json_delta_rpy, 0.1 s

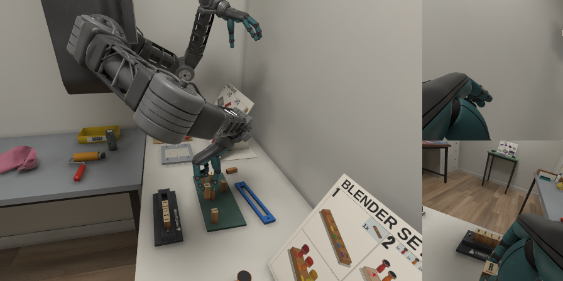R 297 -347 115, -7 -33 -94, -100 2 7, 5, tips 16 30 124, 16 57 125, 7 44 65, -10 41 57. L 529 55 497, 33 -11 -94, -60 74 -29, 96, tips 15 12 123, 21 -106 124, 4 -106 125, -13 -107 122. Base. Camera 191 -927 562, 19 88 -44, 98 -20 1

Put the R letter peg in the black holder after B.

{"right": {"position": {"x": -23.6, "y": 8.0, "z": 0.8}, "rotation": {"roll": -0.2, "pitch": 0.0, "yaw": 0.7}, "grip": 0.00}}
